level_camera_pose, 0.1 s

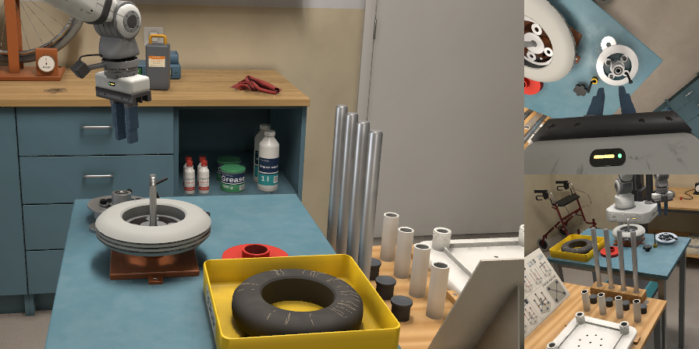R -253 354 1343, 5 100 5, -76 0 65, 26. Base. Camera 534, 1 30 95, 100 -4 0
R437588586505600505424500565026 B500500500

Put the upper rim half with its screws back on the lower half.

R435591591508600504461499592026
